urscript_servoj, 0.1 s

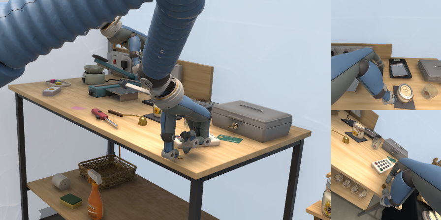R joints 135 41 29 123 52 41 -84, 655 -281 11, 5 0 -100, 100 3 5, 12, tips 29 48 176, 32 102 179, 11 70 120, -18 65 107. L joints 134 -4 -3 78 59 -19 -22, 919 156 169, 14 -48 -87, -96 -28 0, 91, tips 26 5 198, 26 -155 200, 11 -70 120, -18 -65 107. Torso joints 180. Camera -172 -1029 459, 68 68 -27, 72 -70 5
servoj([2.3523, 0.7182, 0.5008, 2.1458, 0.9013, 0.7116, -1.4660]) # right
rq_move(234) # right
set_thumb([0.029, 0.048, 0.176]) # right
set_index([0.032, 0.102, 0.179]) # right
set_middle([0.011, 0.070, 0.120]) # right
set_ring([-0.018, 0.065, 0.107]) # right
servoj([2.3446, -0.0735, -0.0598, 1.3621, 1.0368, -0.3244, -0.3861]) # left
rq_move(104) # left
set_thumb([0.026, 0.005, 0.198]) # left
set_index([0.026, -0.155, 0.200]) # left
set_middle([0.011, -0.070, 0.120]) # left
set_ring([-0.018, -0.065, 0.107]) # left
set_torso([0.180])

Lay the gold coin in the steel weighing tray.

servoj([2.3354, 0.7187, 0.5050, 2.1409, 0.8805, 0.7130, -1.4530]) # right
set_index([0.031, 0.102, 0.179]) # right
set_middle([0.011, 0.071, 0.120]) # right
servoj([2.3446, -0.0738, -0.0604, 1.3617, 1.0365, -0.3257, -0.3852]) # left
rq_move(105) # left
set_index([0.027, -0.154, 0.200]) # left
set_middle([0.011, -0.070, 0.119]) # left
